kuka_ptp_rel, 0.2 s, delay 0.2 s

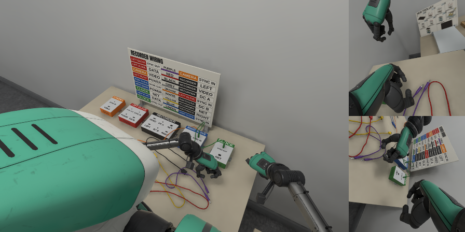R joints 64 79 -75 110 85 -34 -47, 506 -298 183, 43 -19 -88, 40 91 0, 10, tips 17 29 107, 18 65 108, 7 44 74, -10 40 66, -22 40 59. L joints 45 13 -60 88 55 -63 -4, 423 -119 94, -17 -8 -98, -45 89 1, 11, tips 18 -28 106, 17 -66 107, 6 -44 74, -10 -40 66, -21 -39 59. Torso joints 319. Base. Camera -27 -218 917, 61 36 -70, 50 -87 -1

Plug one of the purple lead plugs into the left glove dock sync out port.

R: PTP_REL {A1 -0.01, A2 0.00, A3 0.00, A4 -0.05, A5 0.08, A6 0.02, A7 -0.09}
R: GRIP(10.0)
L: PTP_REL {A1 -4.15, A2 -0.50, A3 2.08, A4 -4.68, A5 1.12, A6 5.89, A7 1.13}
L: GRIP(11.6)
